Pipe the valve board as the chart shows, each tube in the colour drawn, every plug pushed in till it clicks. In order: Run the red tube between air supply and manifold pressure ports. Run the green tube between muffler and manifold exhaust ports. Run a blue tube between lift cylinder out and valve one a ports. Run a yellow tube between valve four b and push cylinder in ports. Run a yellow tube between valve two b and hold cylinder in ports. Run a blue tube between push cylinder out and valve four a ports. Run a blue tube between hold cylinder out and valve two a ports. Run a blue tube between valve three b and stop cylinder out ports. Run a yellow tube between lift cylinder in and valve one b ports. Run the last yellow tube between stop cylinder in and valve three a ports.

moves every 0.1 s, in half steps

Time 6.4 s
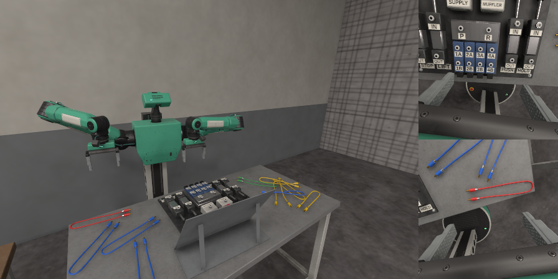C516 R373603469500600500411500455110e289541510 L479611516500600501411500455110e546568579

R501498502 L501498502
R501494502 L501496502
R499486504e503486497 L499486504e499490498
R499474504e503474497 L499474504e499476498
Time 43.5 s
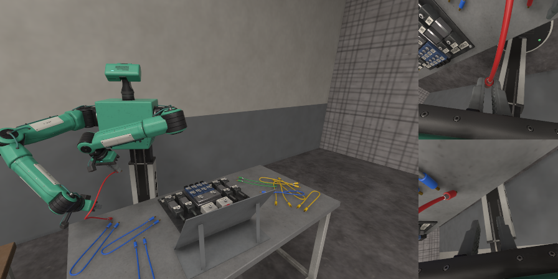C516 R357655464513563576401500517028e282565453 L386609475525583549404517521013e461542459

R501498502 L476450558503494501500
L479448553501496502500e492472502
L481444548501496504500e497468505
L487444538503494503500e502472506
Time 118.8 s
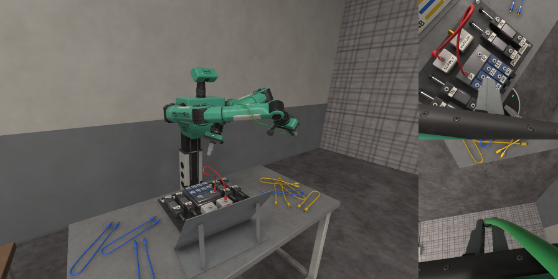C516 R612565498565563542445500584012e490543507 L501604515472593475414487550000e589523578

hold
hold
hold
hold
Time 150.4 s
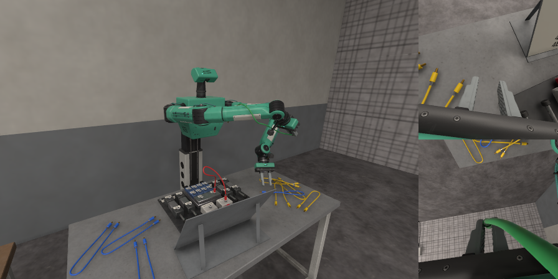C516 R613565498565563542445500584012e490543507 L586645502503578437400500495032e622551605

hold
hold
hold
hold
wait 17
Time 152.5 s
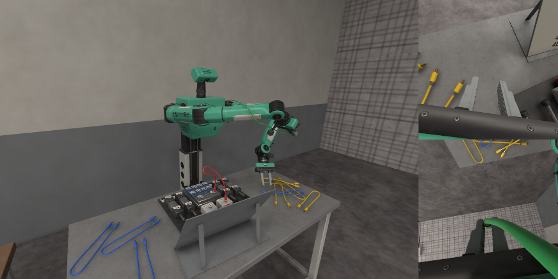C516 R613565498565563542445500584012e490543507 L586645502503578437400500495032e622551605

L498484513
L497472524
hold
L499496503
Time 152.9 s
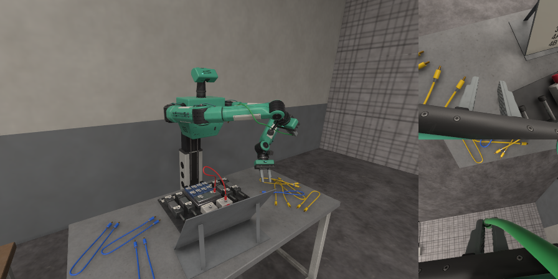C516 R613565498565563542445500584012e490543507 L586642505503578437400500495032e624549608

L500514487
L498522482
L496516489
hold
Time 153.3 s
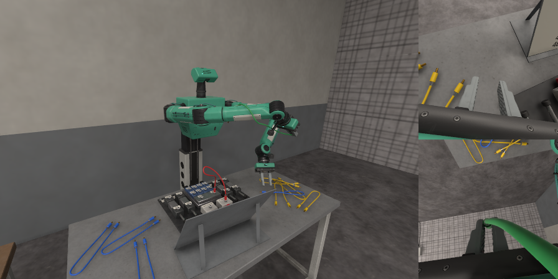C516 R613566498565563542445500584012e490543507 L586645502503578437400500495032e622551605

hold
hold
hold
hold
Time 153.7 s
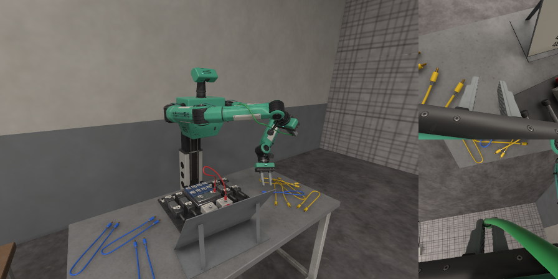C516 R613565498565563542445500584012e490543507 L586645503503578437400500494032e622551605

hold
L498498501
hold
hold
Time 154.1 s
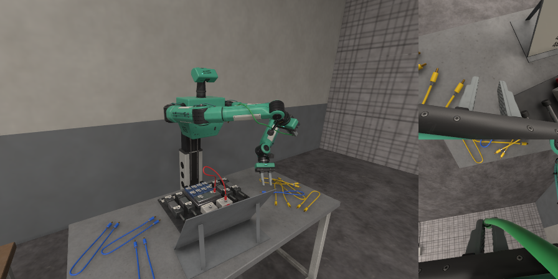C516 R613565498565563542445500584012e490543507 L586645503503578437400500495032e622551605

hold
hold
hold
hold
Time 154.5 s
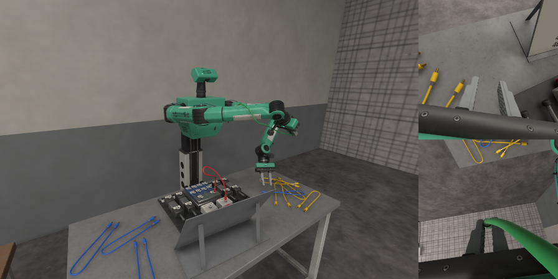C516 R613565498565563542445500584012e490543507 L586645503503578437400500495032e622551605

hold
hold
hold
hold
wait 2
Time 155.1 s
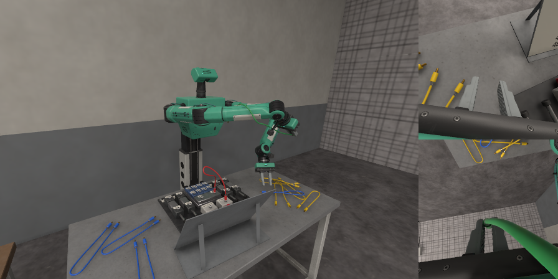C516 R613565498565563542445500584012e490543507 L586645503503578437400500495032e622551605

hold
hold
hold
hold
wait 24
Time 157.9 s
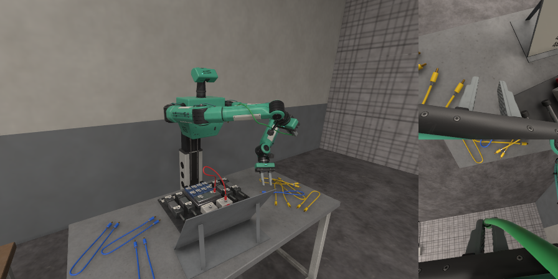C516 R613565498565563542445500584012e490543507 L586645503503578437400500495032e622551605

hold
hold
hold
hold
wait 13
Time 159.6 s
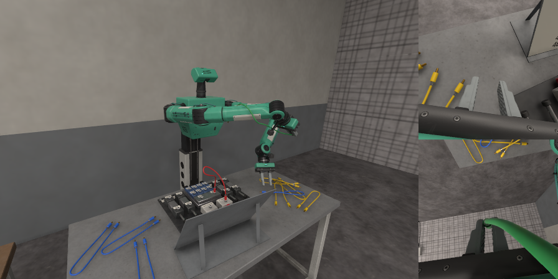C516 R613565498565563542445500584012e490543507 L586645503503578437400500495032e622551605

hold
hold
hold
hold
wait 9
